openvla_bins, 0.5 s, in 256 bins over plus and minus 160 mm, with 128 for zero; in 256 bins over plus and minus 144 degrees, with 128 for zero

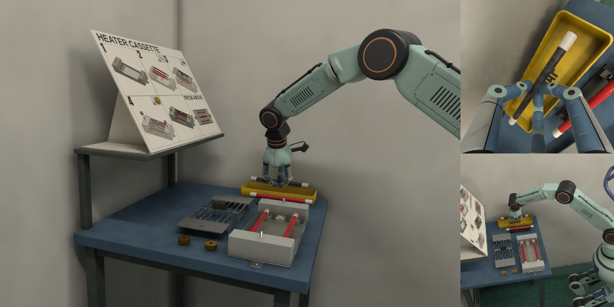R 159 95 1123, 11 83 55, -32 55 -77, 10, tips 0 -18 147, 8 7 144, -8 7 144. Base. Camera 345, 3 -98 -18

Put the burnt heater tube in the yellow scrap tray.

127 150 131 128 128 128 0 128 128 128 128 128 128 128 128 128 128 128 128
